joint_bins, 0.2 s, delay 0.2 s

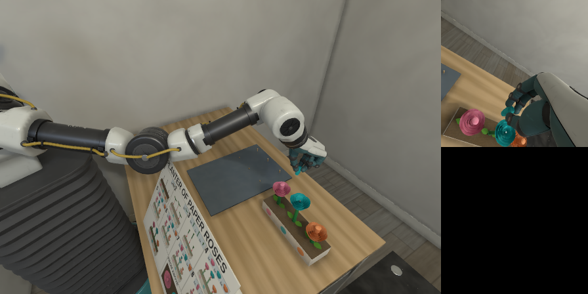R joints 62 44 44 25 -74 -6, 546 -670 254, -3 0 -100, 90 -44 -3, 5, tips 15 37 123, 25 59 125, 6 55 125, -10 43 56, -22 42 51. Torso joints 347. Base. Camera 85 -815 697, 54 55 -63, 68 -73 -5

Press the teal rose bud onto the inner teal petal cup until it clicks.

124 132 125 135 132 124 0 128 128 128 128 128 128 128 128 128 128 128 128 128 128 128 128 128 128 128
